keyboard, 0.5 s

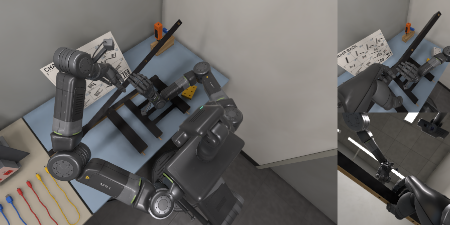R -137 628 459, -75 -52 41, 25 -79 -55, 24, tips 16 26 124, 21 63 124, 4 66 125, -13 65 122, -27 63 109. L -153 544 374, 53 84 -15, 33 -37 -87, 53, tips 15 -13 124, 21 -81 126, 4 -82 125, -12 -82 121, -28 -84 109. Base. Camera 930, 6 90 43, 100 -7 0

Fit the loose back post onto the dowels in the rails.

R> d22 r25 s9 i14 q3 j13 x15 thumb -1 0 0 index 0 1 1 ring 1 -2 -1 L> a8 r1 w52 k5 q9 l1
